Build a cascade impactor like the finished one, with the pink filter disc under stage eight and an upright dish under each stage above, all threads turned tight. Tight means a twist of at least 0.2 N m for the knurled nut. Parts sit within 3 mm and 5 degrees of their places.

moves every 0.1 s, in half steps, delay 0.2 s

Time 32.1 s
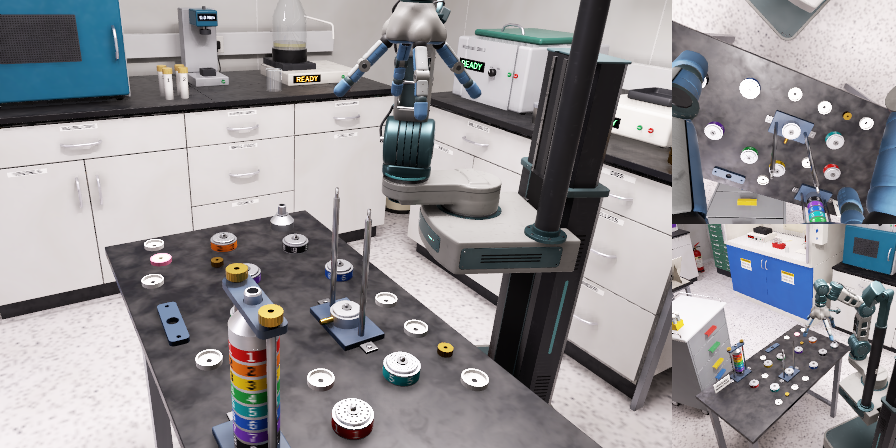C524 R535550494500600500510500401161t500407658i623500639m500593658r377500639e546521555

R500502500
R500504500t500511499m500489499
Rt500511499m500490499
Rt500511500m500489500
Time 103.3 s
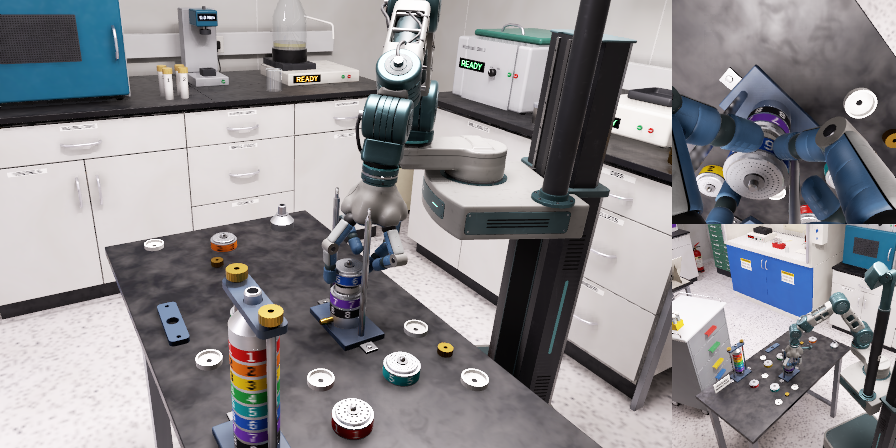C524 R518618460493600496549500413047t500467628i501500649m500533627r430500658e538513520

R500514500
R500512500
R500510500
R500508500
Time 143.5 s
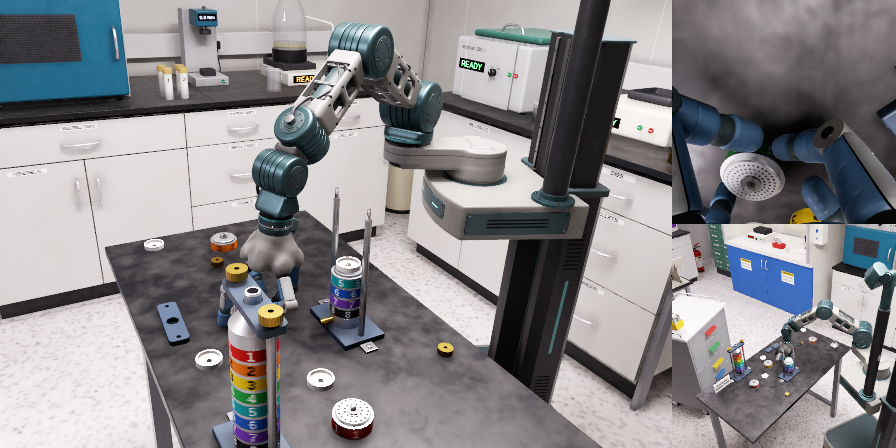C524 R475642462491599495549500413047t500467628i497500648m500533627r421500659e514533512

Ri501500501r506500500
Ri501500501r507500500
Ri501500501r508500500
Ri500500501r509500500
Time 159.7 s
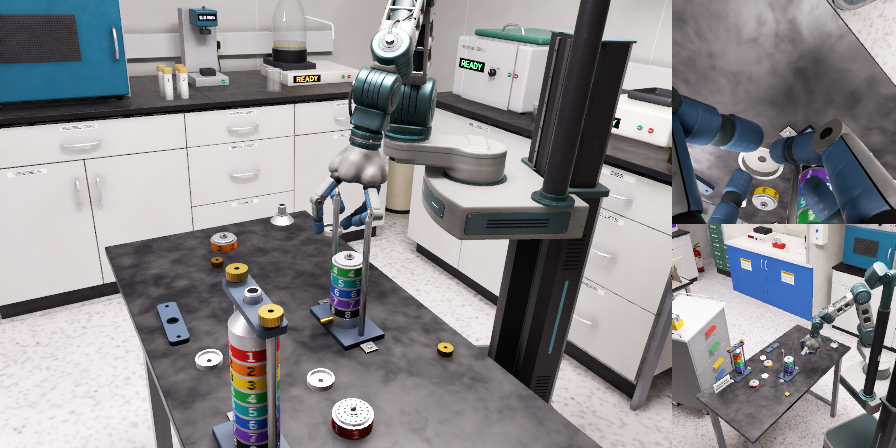C524 R515611488483598491547500412047t500467628i496500647m500533627r442500658e543503549

R537476414
R505476410502496499500
R476482421499496498500
R457490440e484522456
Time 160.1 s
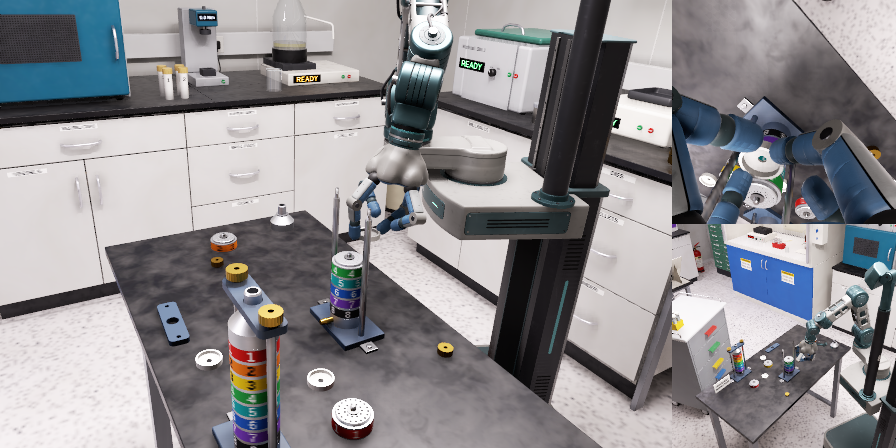C524 R527605471483598491548500412047t500467628i496500647m500533627r442500658e545504536

R457496461
R465498477
R480500488
hold
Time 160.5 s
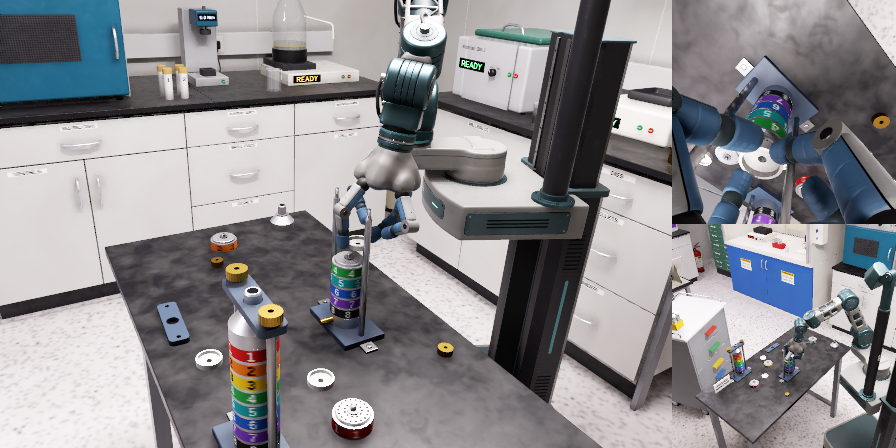C524 R519603460484598491549500413047t500467628i496500647m500533627r442500658e542508529

hold
hold
R502506499
R502512499
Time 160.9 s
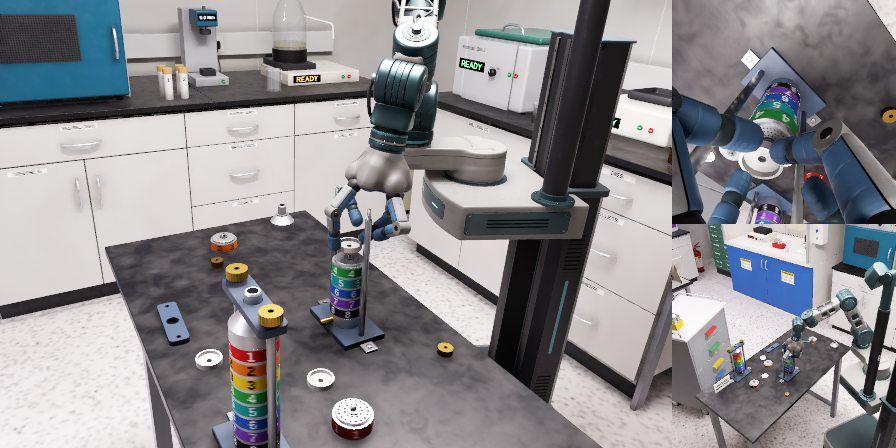C524 R517603459484598490549499413047t500467628i496500647m500533627r442500658e542508528

R500514500
R501512502502500499500
R501510502
R500508500
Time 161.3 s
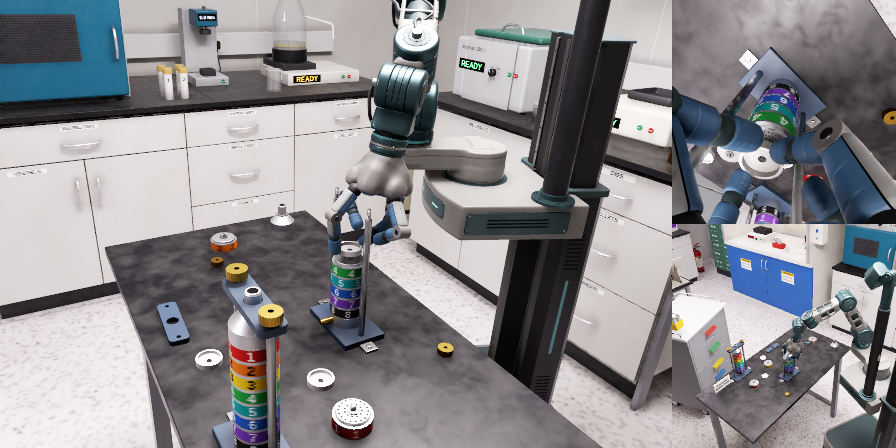C524 R517605459484598491549500413047t500467628i496500647m500533627r442500658e541509527

R500508500
hold
R500502500
hold
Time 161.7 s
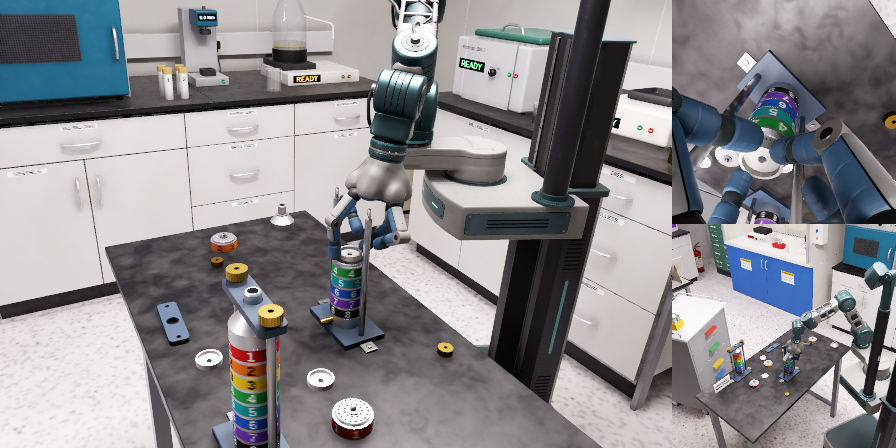C524 R517607459485598491549500413047t500467628i496500647m500533627r442500658e541509526

hold
Ri505500504r492500500
Ri506500504
Ri506500504
Ri504500503r492500499
Rr493500499
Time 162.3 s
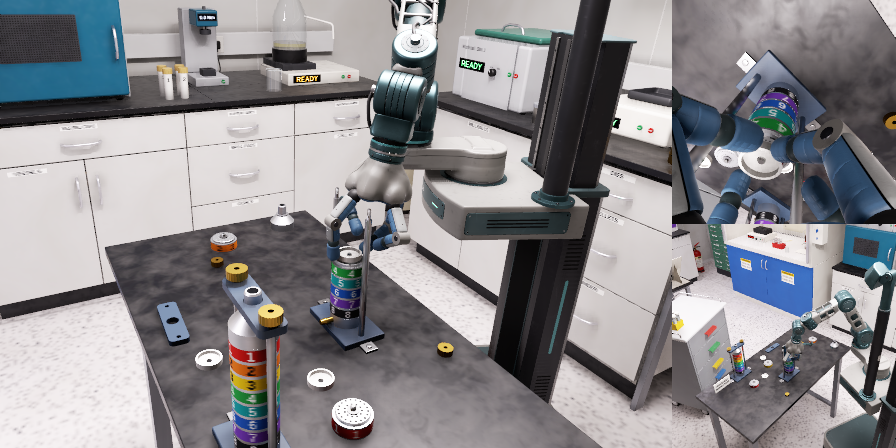C524 R517607459484598491549500413047t500467628i500500650m500533627r436500659e541509526

hold
Ri501500501r496500500
Rr497500500
Rr497500500
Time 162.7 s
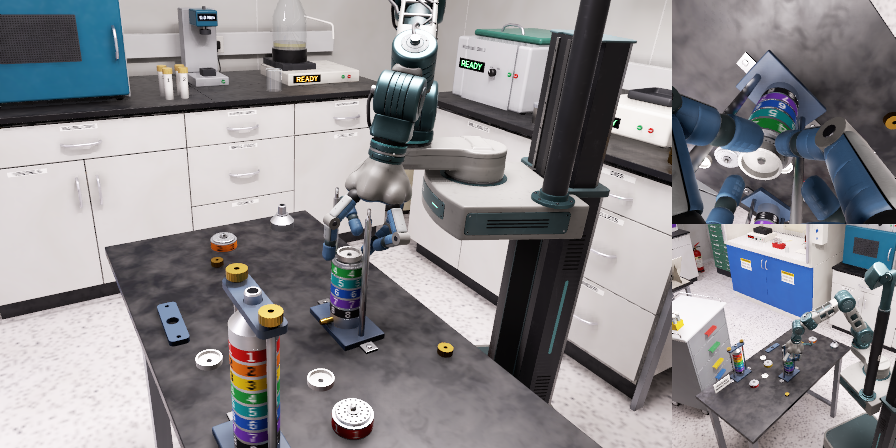C524 R517607459485598491549500413047t500467628i503500653m500533627r429500658e541509526

Rr497500500
hold
Rr498500500
Rr498500500
Rr498500500
Rr498500500
Rr498500500
Rr498500500
Rr498500500
Rr498500500
Rr498500500
Rr498500500
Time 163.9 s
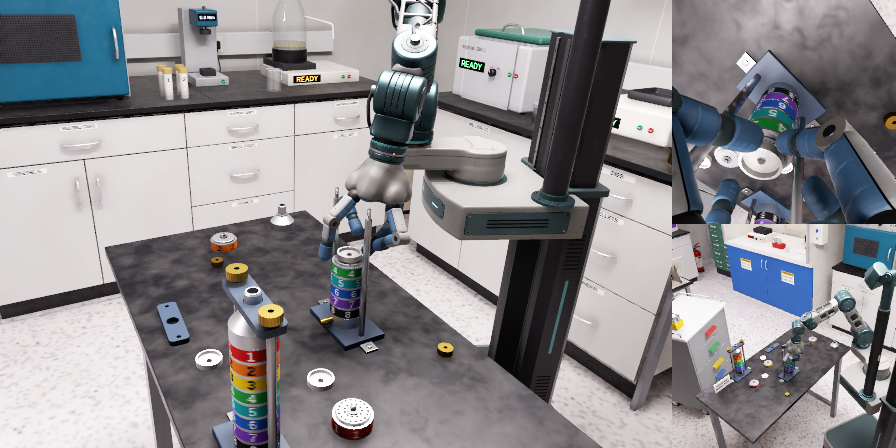C524 R517607459485598491549500413047t500467628i504500653m500533627r421500658e541509526

Rr498500500
Rr498500500
Rr498500500
Rr498500500
Rr498500500
Rr498500500
Rr498500500
Rr498500500
Rr498500500
Rr498500500
Rr498500500
Rr498500500
R500490500
R500472500
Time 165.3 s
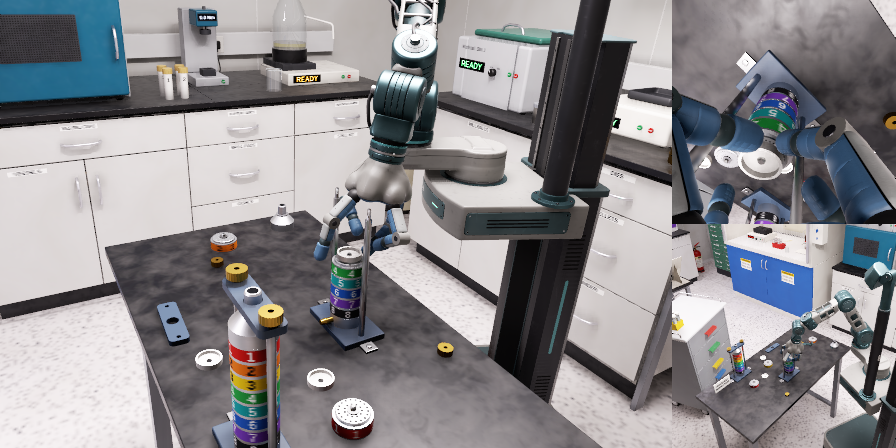C524 R517607459485598491549500413047t500467628i504500653m500533627r414500658e541509526

R498448494502498496500
R493426488506496492500
R489414483508496488500
R485414482510496487500
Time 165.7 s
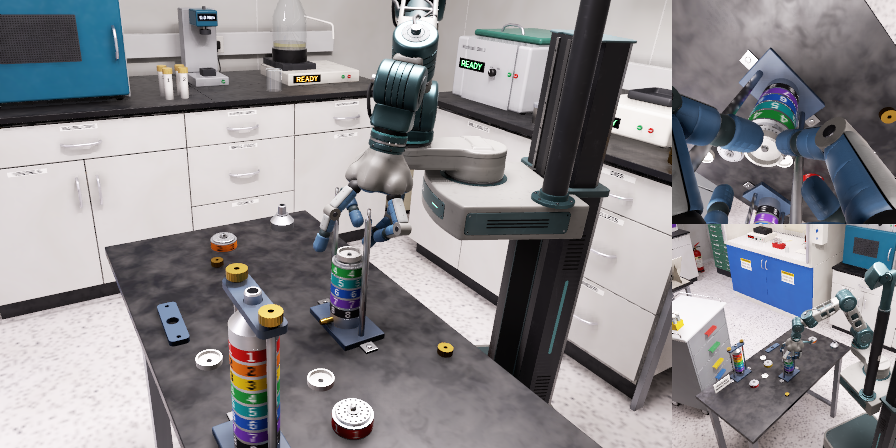C524 R517600458486599492550500413047t500467628i504500653m500533627r413500658e541507528

R476430478508494488500
R468454472507494489500
R457490468505496493500
R446526467502496499500
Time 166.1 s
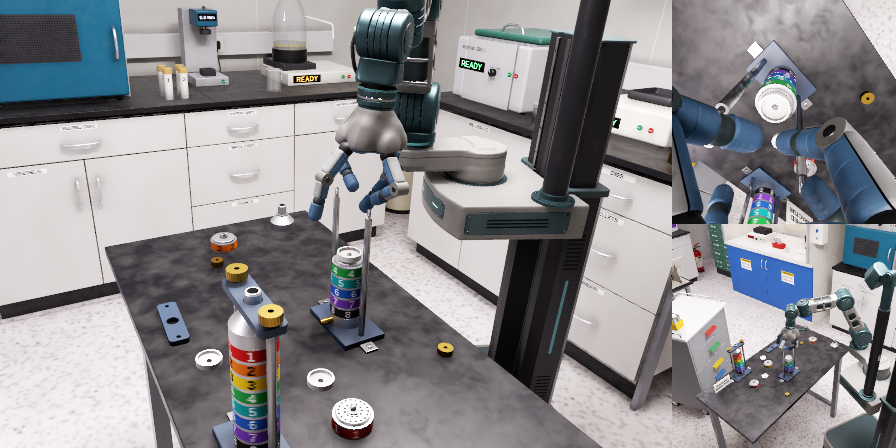C524 R514583454495600497553500415047t500467628i504500653m500533627r413500658e538509523

R440556466498496501500
R440574466498496504500
R440582466497496505500
R440584466495496507500
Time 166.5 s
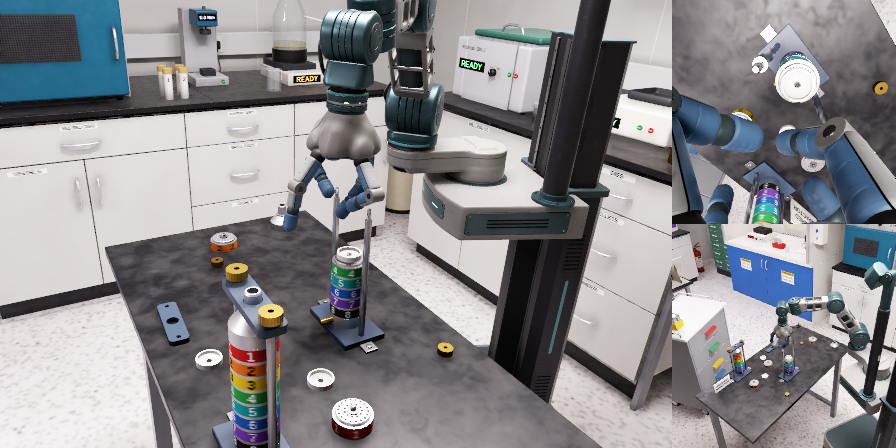C524 R502590447497600498556500417047t500467628i504500653m500533627r413500658e531515512

R441582471495496507500
R444578471495496507500
R454564473494498505500
R466548481495498504500
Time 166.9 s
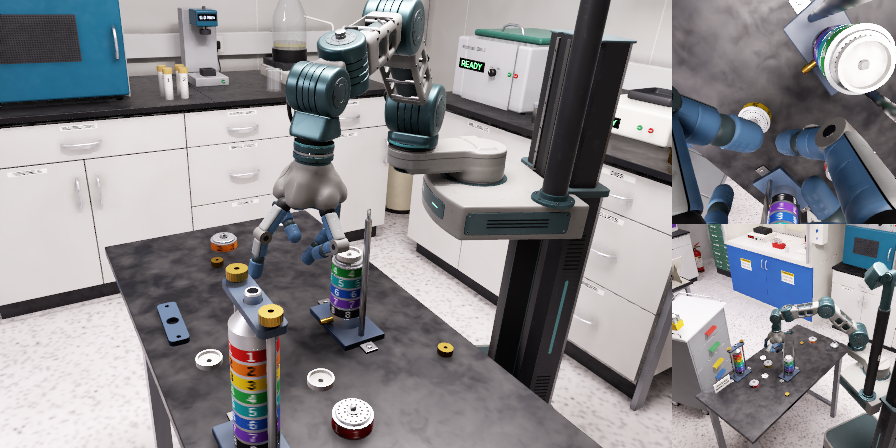C524 R490607440494600496558501419047t500467628i504500653m500533627r413500658e525525504

R479528491
R492512496498500504500
hold
hold
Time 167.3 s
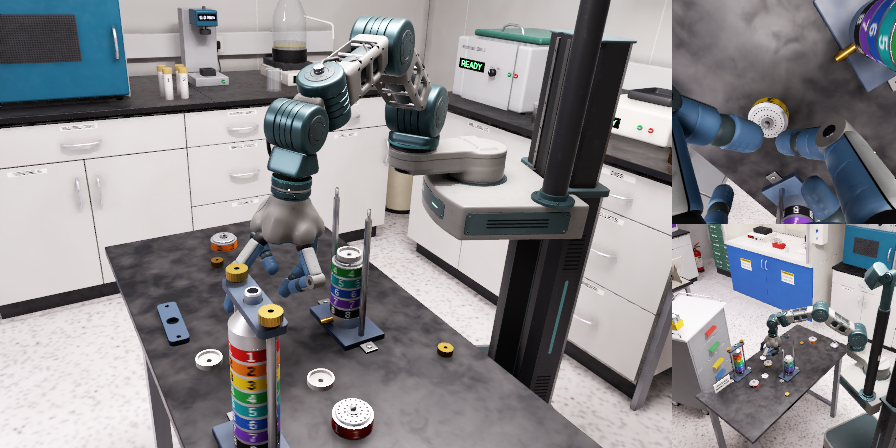C524 R483616437492600494560500420047t500467628i504500653m500533627r413500658e523529500

R500504500
R500520500
R500540500
R499560498e491530492
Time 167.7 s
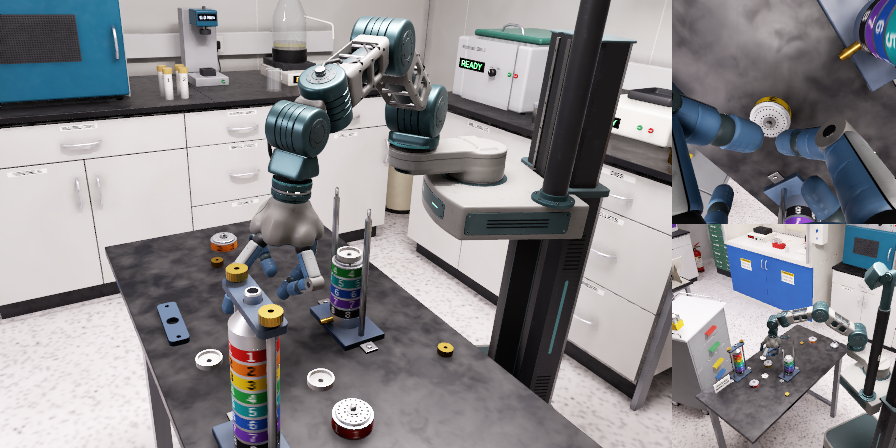C524 R483617436491599494559500419047t500467628i504500653m500533627r413500658e523530500

R499570498
R499566498
R500558500
R500548500
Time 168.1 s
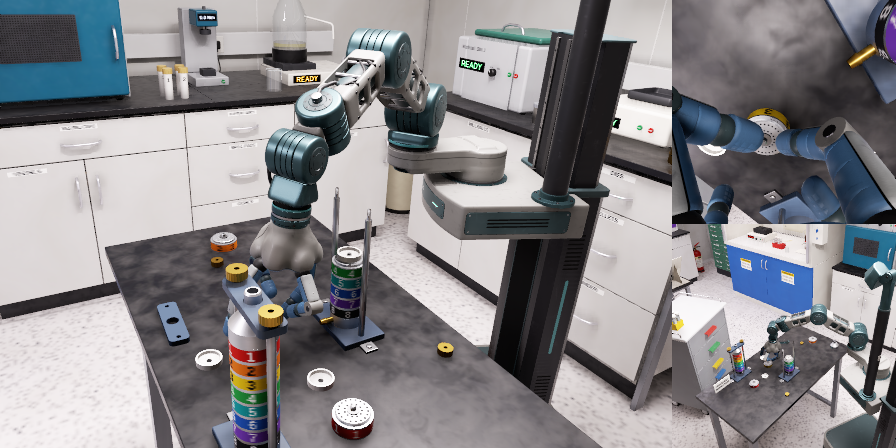C524 R483630436491599494559501419047t500467628i504500653m500533627r413500658e521537498

R500538500
R500528500
R500518500
R501508502
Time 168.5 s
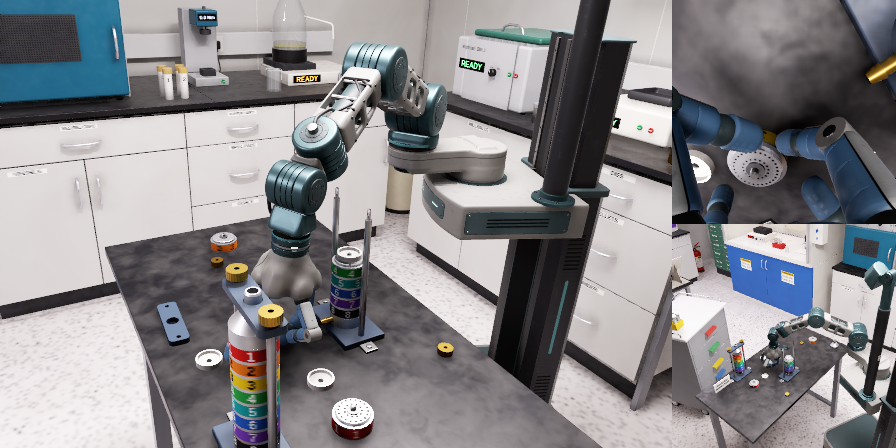C524 R483640436491599494559501419047t500467628i504500653m500533627r413500658e520541496

hold
Ri501500502
R500502500i503500503
Ri503500502r502500500
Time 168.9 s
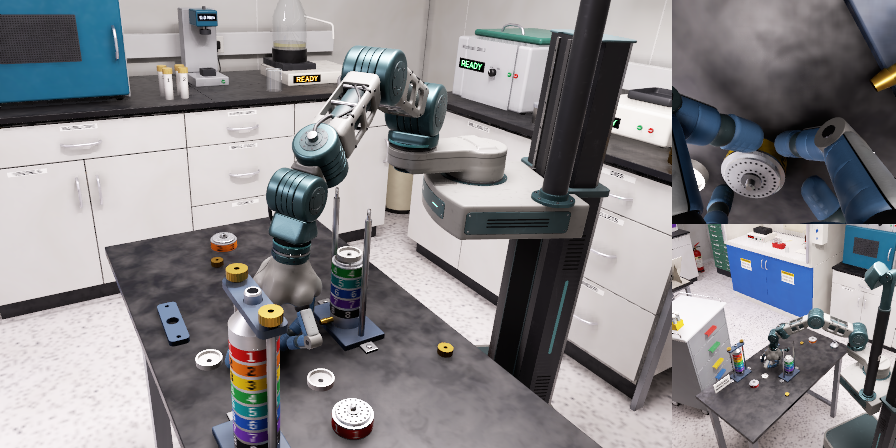C524 R483641436491599494559500419047t500467628i502500653m500533627r413500658e520541496

Ri496500496r507500501
Rr507500501
Ri495500496r507500501
Ri497500497r507500501
Ri499500499r506500500
Rr506500500
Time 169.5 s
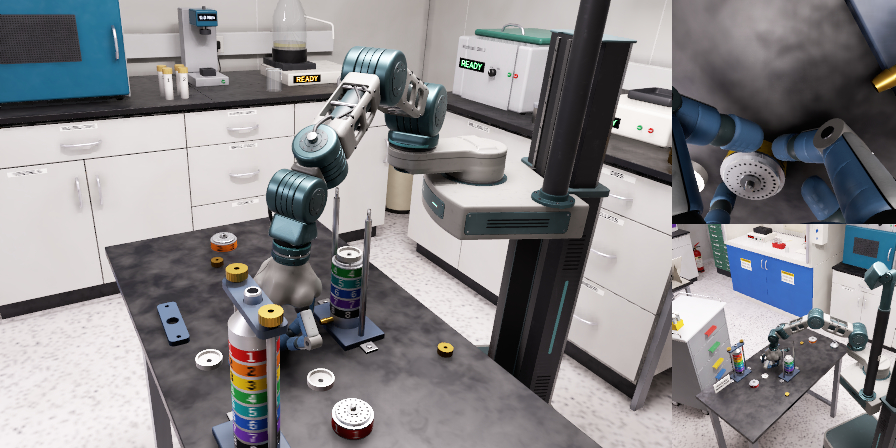C524 R483641436491599494559500419047t500467628i498500649m500533627r420500659e520541495

Rr506500500
Rr507500500
Ri499500499r508500500
R500500500i498500498r509500500
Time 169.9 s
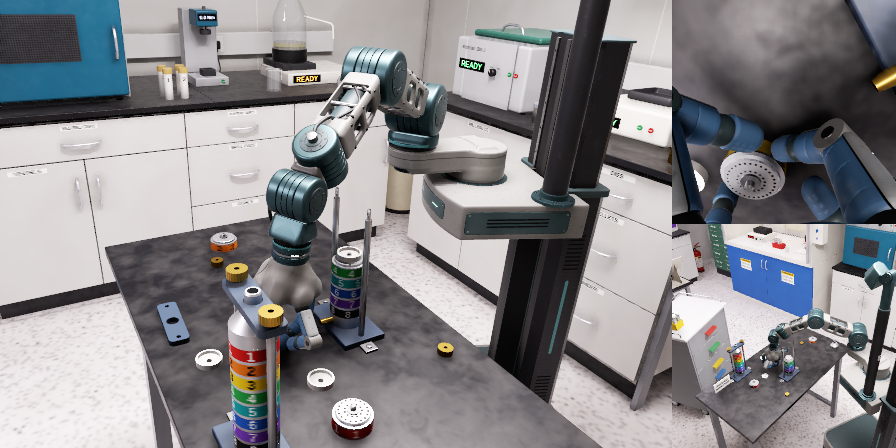C524 R483641436491599494559500419047t500467628i499500649m500533627r425500659e520541495

Ri496500497r511500501
Ri495500496r513500501
hold
R500496500
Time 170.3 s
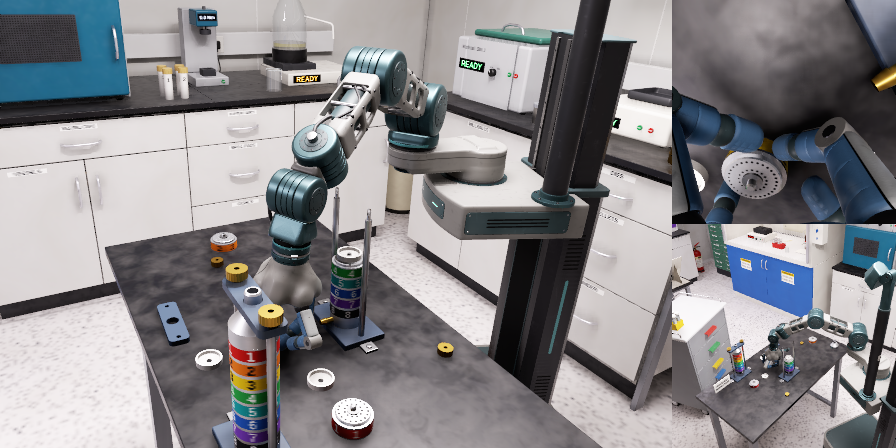C524 R483641436491599494559500419047t500467628i500500649m500533627r428500658e520541495

R500490500
R500474500
R500458500
R500434500
R501416502
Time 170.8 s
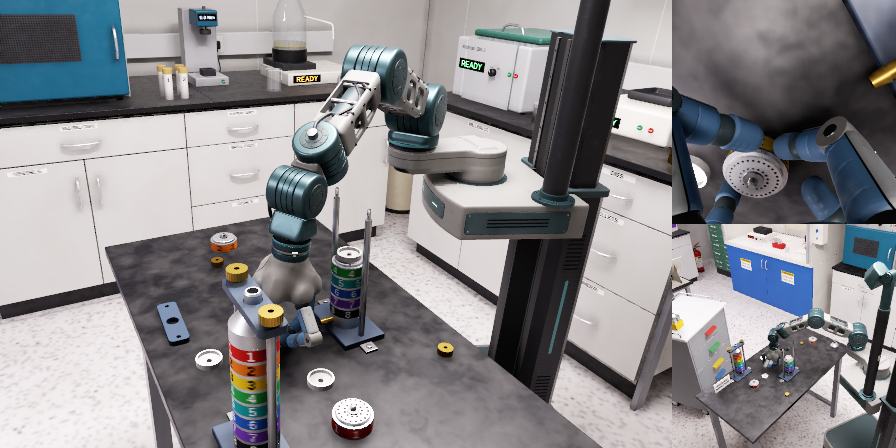C524 R483638436491599494559500419047t500467628i501500650m500533627r429500659e520539497

R501400502
R501390502
R503386503
R507388505502502499500
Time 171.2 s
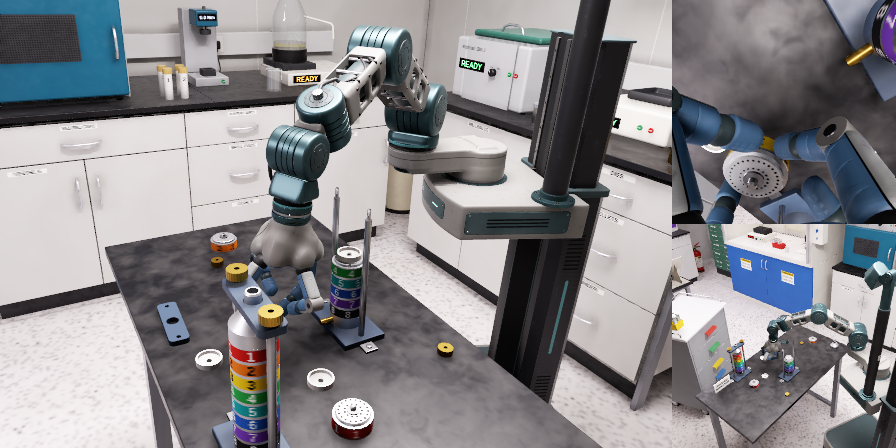C524 R483619436491599493559500420047t500467628i501500650m500533627r429500659e523529501

R514388507
R522390513503502497500
R535396523502504496500
R547408531503506495500
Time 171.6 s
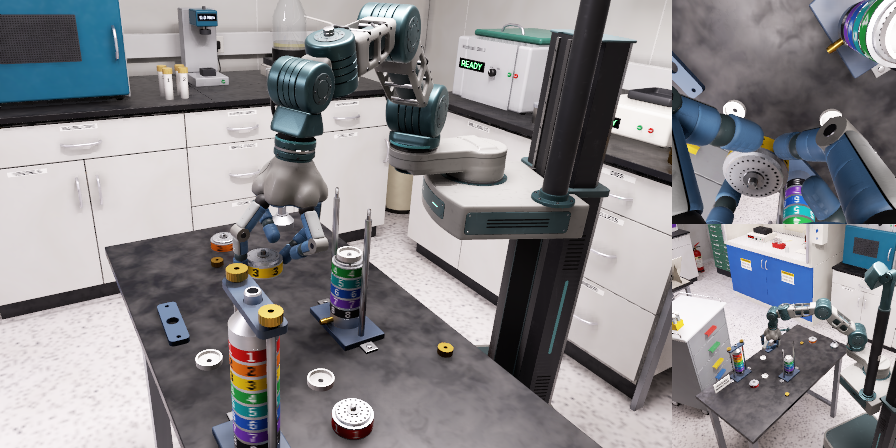C524 R486595438491599494559500419047t500467628i501500650m500533627r429500659e527521505

R566434544505508493500e528468542
R583464553505510493500
R588496562505510493500
R587522560505510493500
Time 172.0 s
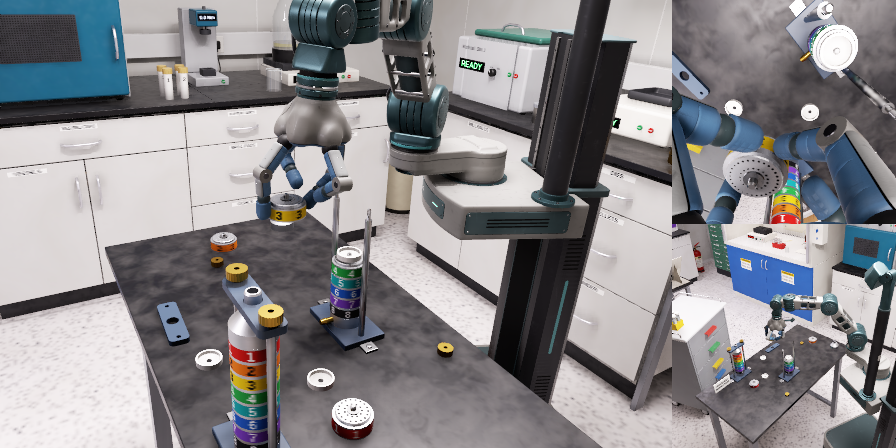C524 R497578445494600496554500416047t500467628i501500650m500533627r429500659e533513515

R577552551503508497500
R560572541
R539580527500502503500
R520578515497500505500
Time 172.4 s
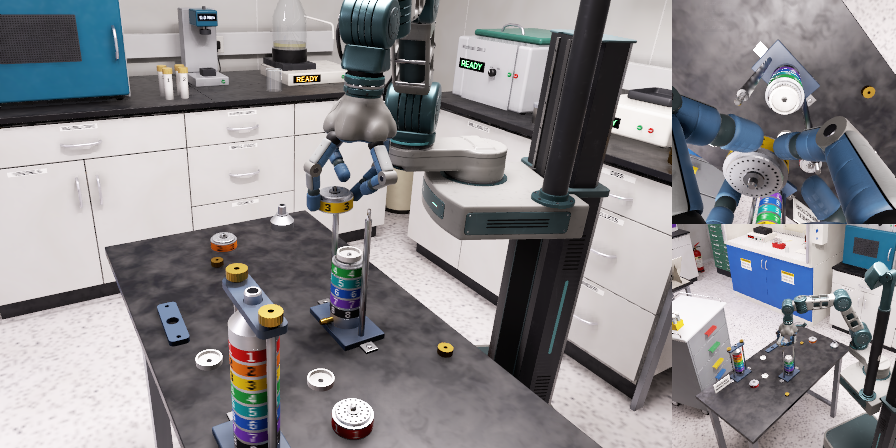C524 R515585457496600498549500413047t500467628i501500650m500533627r429500659e539508527

R511562507
R504542505497498503500
R500520503
R500506500
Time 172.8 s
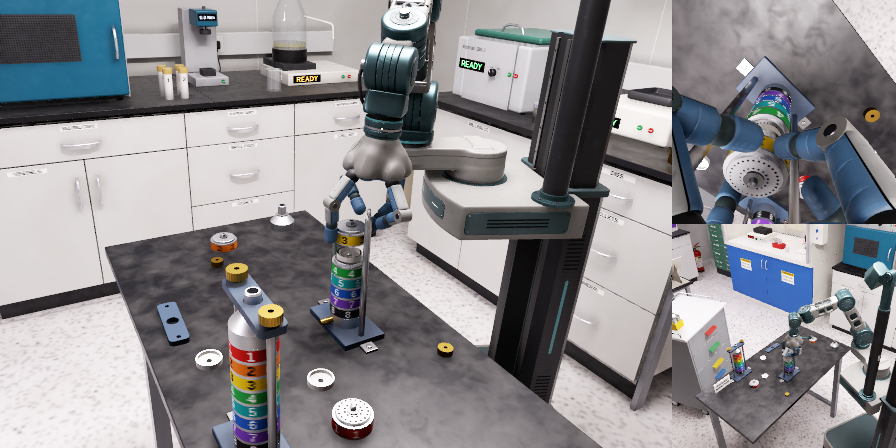C524 R519600460493600497549501413047t500467628i501500650m500533627r429500659e540509527

hold
hold
R499508498
R497516500
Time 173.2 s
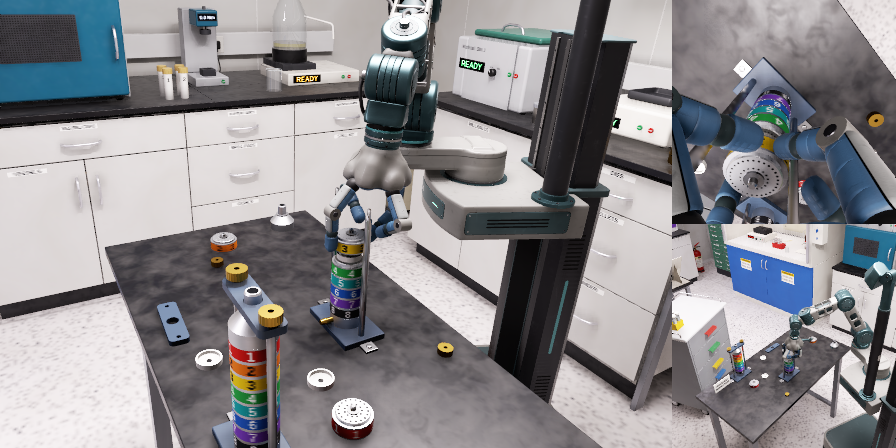C524 R519602460492600496549500413047t500467628i501500650m500533627r429500659e540509527

R497520500
R498518501
R500516500
R500512500
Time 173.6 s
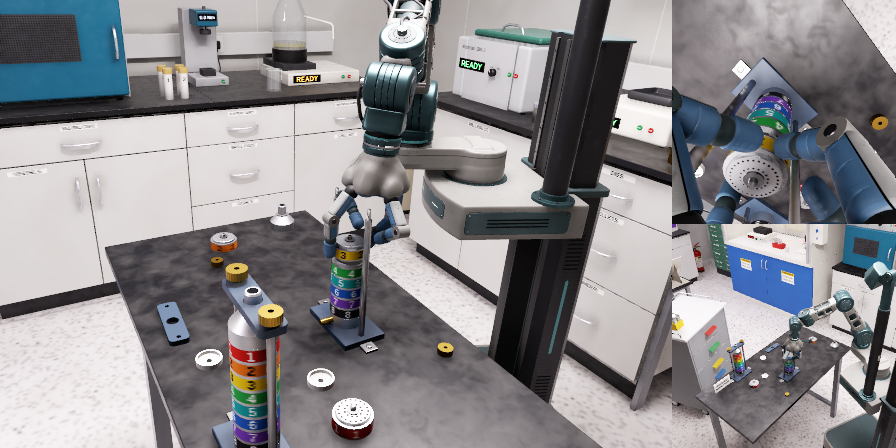C524 R518606459493600496549500413047t500467628i501500650m500533627r429500659e539510525

R500510500
R500506500
R500504500
hold
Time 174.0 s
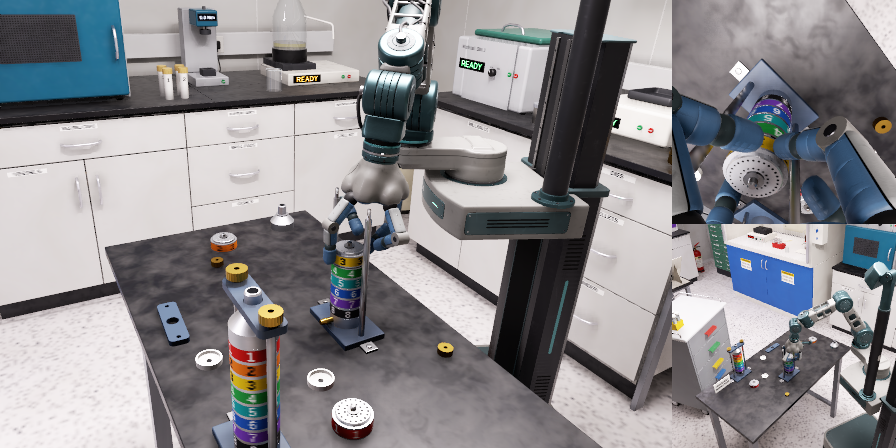C524 R518608459493600496549500413047t500467628i501500650m500533627r429500659e539510524

hold
Ri508500505r496500501
Ri510500506r497500501
Ri512500507
R500500500502500499500i506500504r495500500
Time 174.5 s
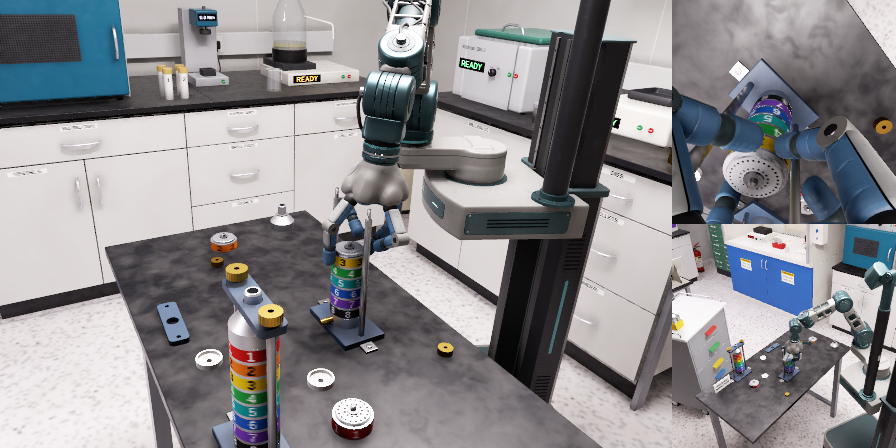C524 R518608459492600496549500413047t500467628i506500653m500533627r427500659e539510524

Ri501500502r492500499
Ri498500501r491500499
Ri498500501r492500499
Rr493500499
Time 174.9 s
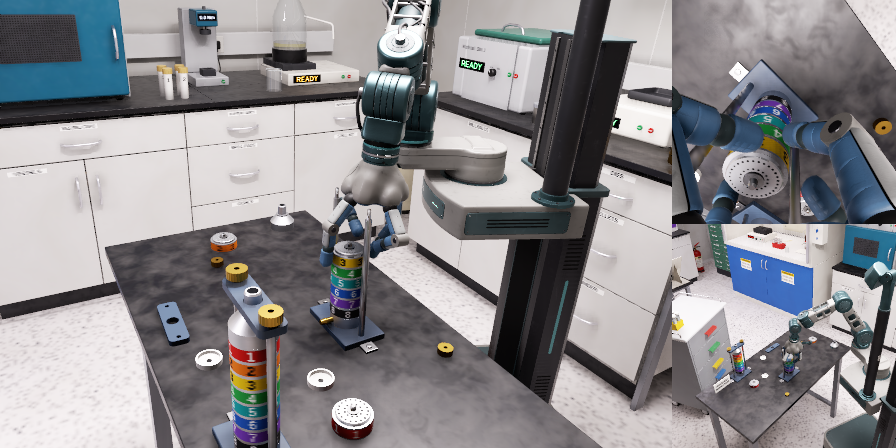C524 R518608459493600496549500413047t500467628i511500657m500533627r420500659e539510524

hold
hold
R501480502
R500458500
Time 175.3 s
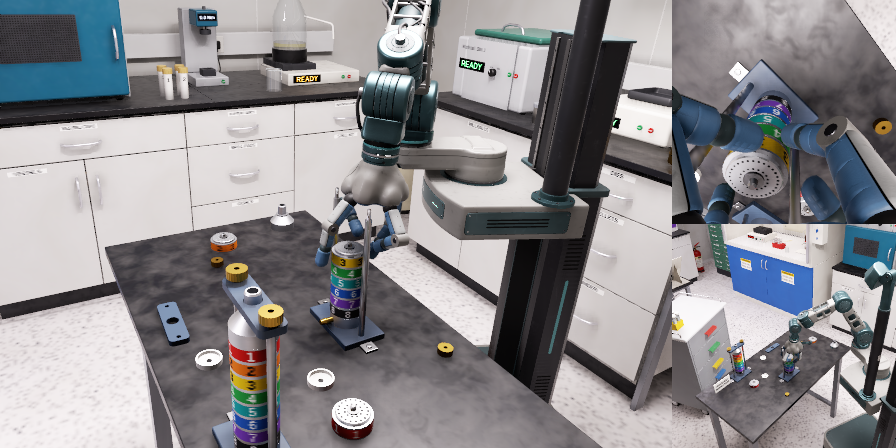C524 R518608459493600496549500413047t500467628i510500658m500533627r413500658e539510524

R493430498502500499500
R486412496503502497500
R481410495503502495500
R475422492503500495500
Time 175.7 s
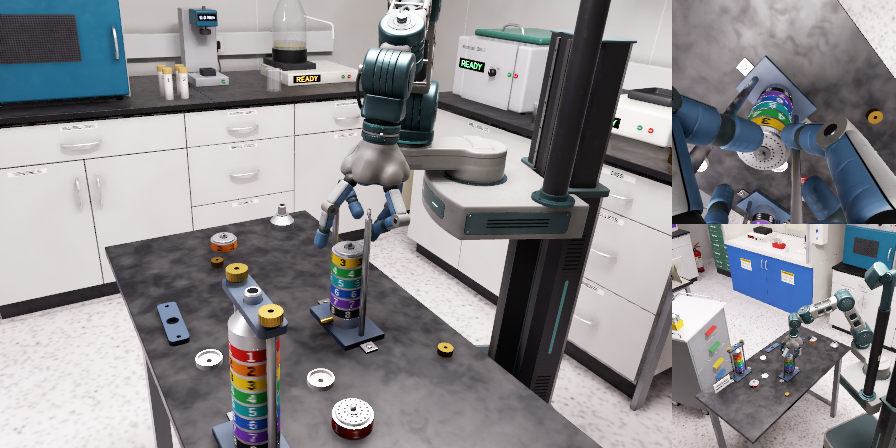C524 R517594459494600497549500413047t500467628i510500658m500533627r413500658e539508527

R460446484502500496500
R448474476
R430508467
R418536459498500504500
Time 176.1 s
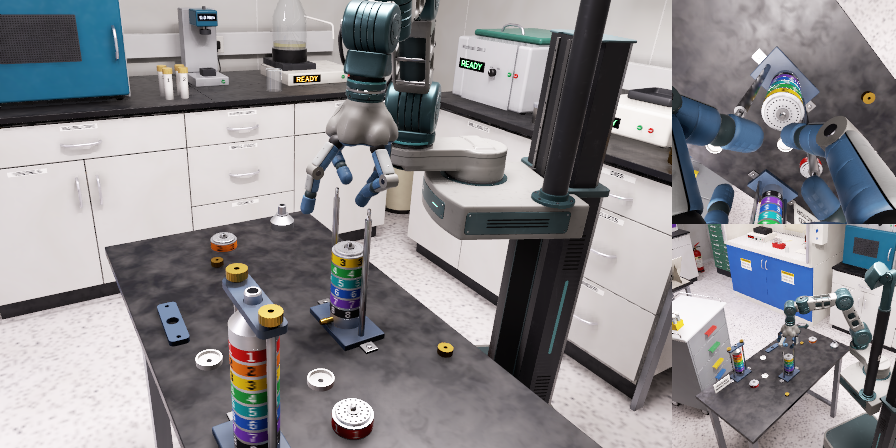C524 R509582456497600498549500413047t500467628i510500658m500533627r413500658e536509524

R416558456497500505500
R420568458496500508500
R422574461495500509500
R425576461493500511500
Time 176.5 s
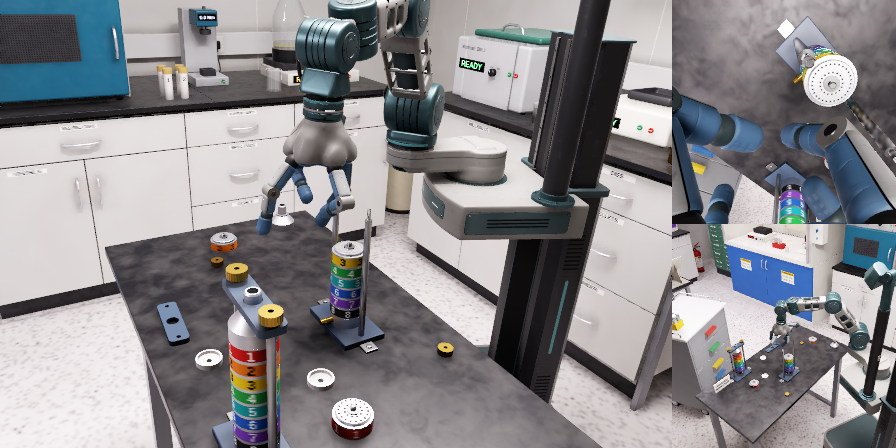C524 R492593447494600497549500413047t500467628i510500658m500533627r413500658e528517512

R425576461493500511500e465560459
R427576460495500509500
R427576462494500508500
R434570464494500508500
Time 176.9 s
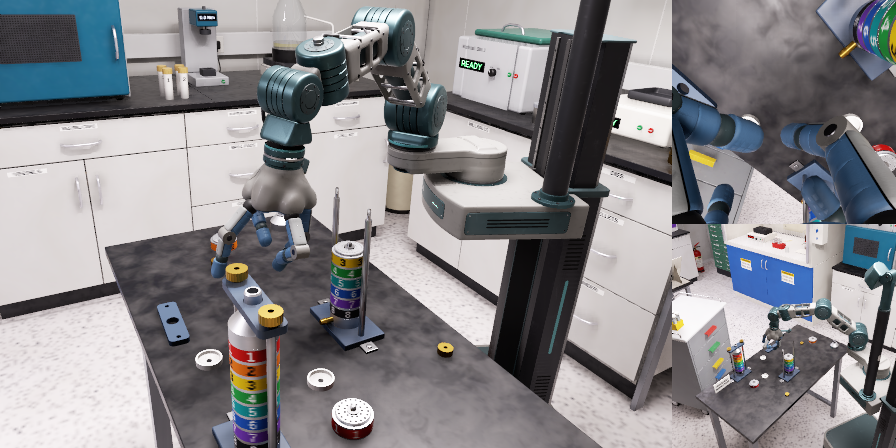C524 R476609439489599494549501413047t500467628i510500658m500533627r413500658e521530502

R447554471494500508500
R464538478
R480520488498500504500
hold
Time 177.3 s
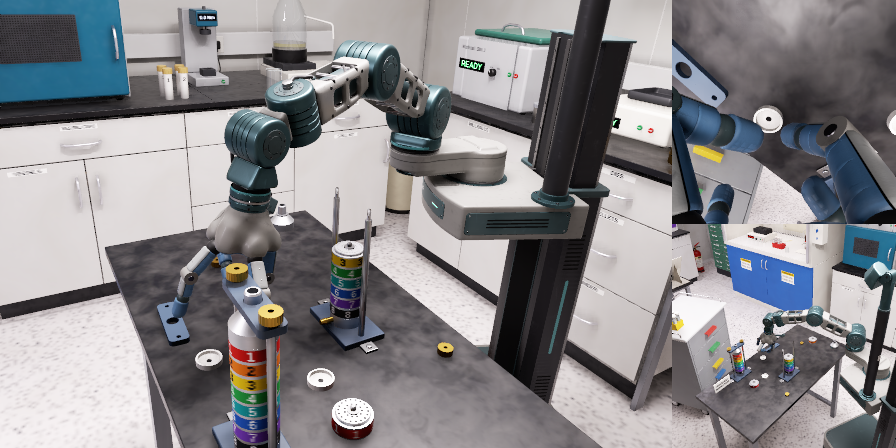C524 R464621432485598491549500413047t500467628i510500658m500533627r413500658e515541495

hold
hold
Ri493500495r502500499
Ri491500495r503500500
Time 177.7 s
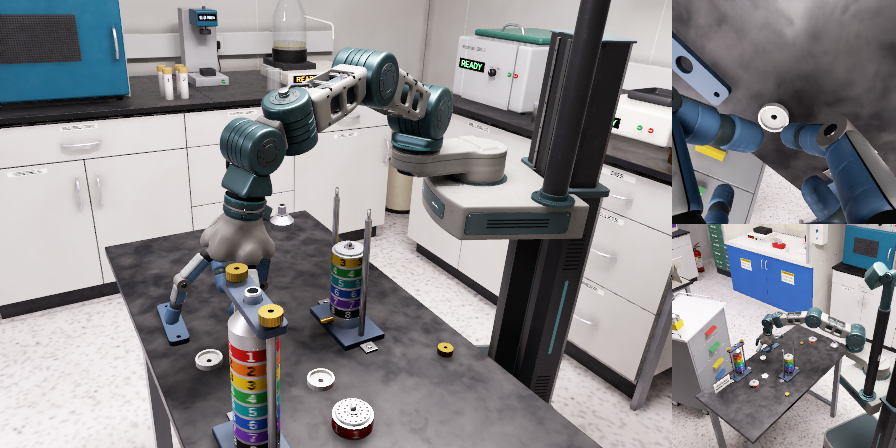C524 R463622432484598491549500413047t500467628i510500658m500533627r413500658e515542494

Ri492500495r503500500
Ri494500495r505500500
Ri496500496
Ri496500496r505500500
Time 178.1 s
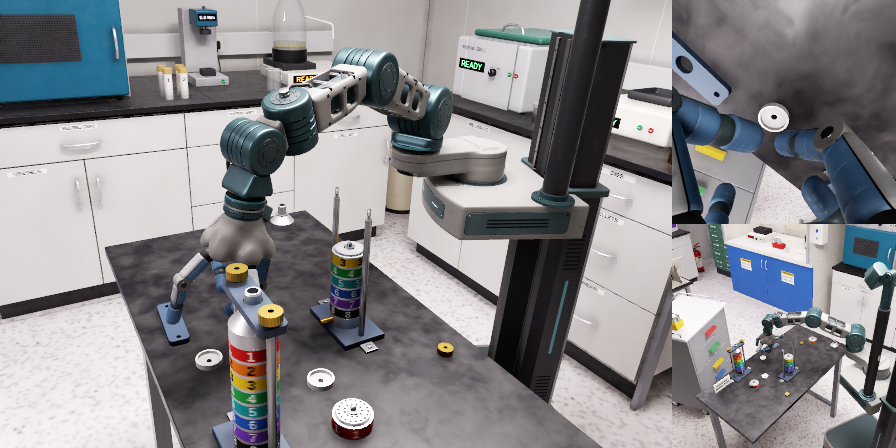C524 R463622432484598491549500413047t500467628i501500652m500533627r417500658e515542494

Ri497500496r505500500
Rr505500500
Rr505500500
Rr505500500
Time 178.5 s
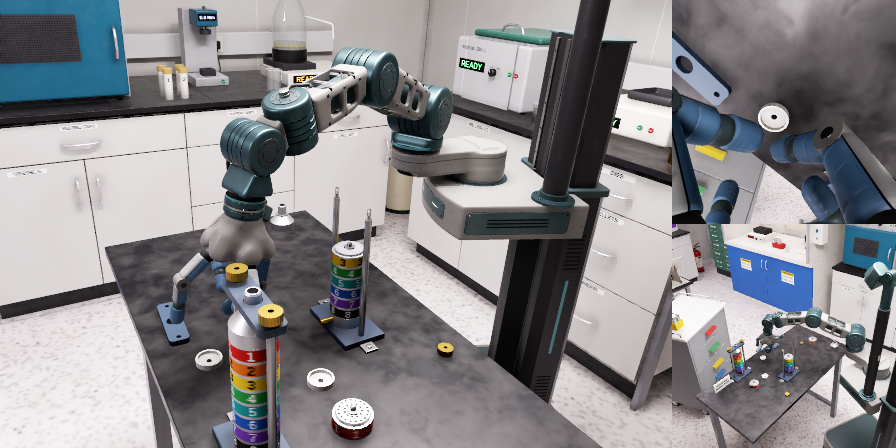C524 R463622432484598491549500413047t500467628i497500647m500533627r423500658e515542494

hold
hold
R500524500
R500550500
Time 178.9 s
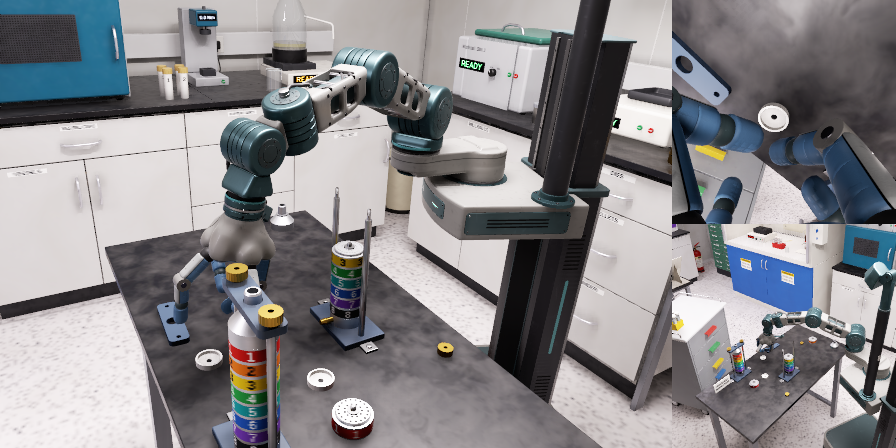C524 R463622432484598491549500413047t500467628i496500646m500533627r427500658e515542494

R500566500
R500566500
R500558500
R500548500
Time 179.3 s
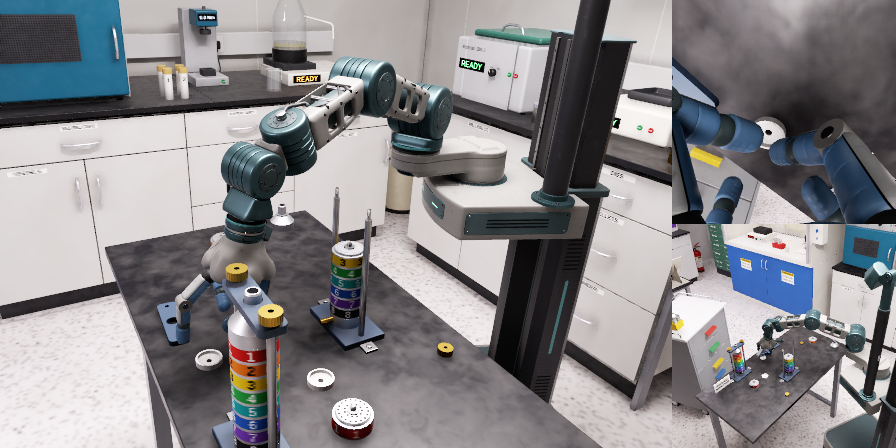C524 R463634432484598491549500413047t500467628i496500646m500533627r427500658e514547493

R498534501
R498522501
R498510501
R500504500
